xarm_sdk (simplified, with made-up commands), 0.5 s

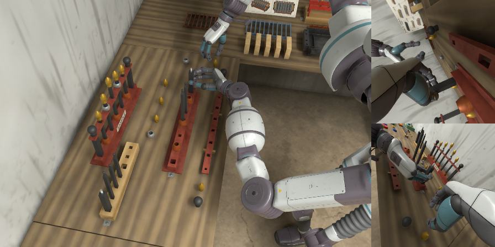R 409 -703 114, 0 0 -100, 93 38 0, 34, tips 21 31 153, 33 85 155, 9 85 155. L 529 -549 112, 92 -34 -19, 35 94 -1, 15, tips 21 -40 153, 34 -76 155, 10 -76 155. Camera 724 554 1172, -9 -63 -77, -99 15 0
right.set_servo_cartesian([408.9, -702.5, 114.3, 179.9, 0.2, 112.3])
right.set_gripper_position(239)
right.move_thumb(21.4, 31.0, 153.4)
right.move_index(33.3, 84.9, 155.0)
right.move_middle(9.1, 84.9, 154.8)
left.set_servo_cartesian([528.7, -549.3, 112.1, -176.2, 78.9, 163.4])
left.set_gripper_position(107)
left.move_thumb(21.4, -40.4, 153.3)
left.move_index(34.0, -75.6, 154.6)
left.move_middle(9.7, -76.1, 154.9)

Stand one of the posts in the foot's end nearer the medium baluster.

right.set_servo_cartesian([408.4, -702.4, 114.6, 179.9, 0.2, 112.3])
right.set_gripper_position(242)
right.move_thumb(21.3, 30.8, 153.4)
right.move_index(33.3, 84.8, 155.0)
right.move_middle(9.0, 85.5, 154.8)
left.set_servo_cartesian([528.4, -549.1, 112.3, -176.1, 78.9, 163.5])
left.set_gripper_position(156)
left.move_thumb(21.5, -36.2, 153.4)
left.move_index(34.1, -79.6, 154.7)
left.move_middle(9.8, -80.4, 155.1)
